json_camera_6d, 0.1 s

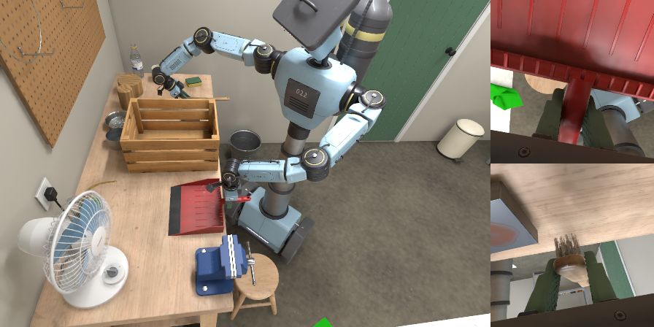R -318 -361 1539, 57 40 72, -27 -74 62, 30. L -71 167 1169, -10 68 73, -13 -73 67, 22. Camera 1851, 11 -68 -73
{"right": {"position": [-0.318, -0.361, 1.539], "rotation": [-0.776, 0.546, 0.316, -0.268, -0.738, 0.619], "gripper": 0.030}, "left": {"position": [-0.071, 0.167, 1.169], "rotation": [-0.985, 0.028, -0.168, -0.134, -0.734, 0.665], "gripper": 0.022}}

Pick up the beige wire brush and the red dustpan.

{"right": {"position": [-0.334, -0.388, 1.504], "rotation": [-0.839, 0.492, 0.233, -0.258, -0.736, 0.626], "gripper": 0.000}, "left": {"position": [-0.070, 0.167, 1.169], "rotation": [-0.985, 0.027, -0.168, -0.134, -0.733, 0.667], "gripper": 0.000}}
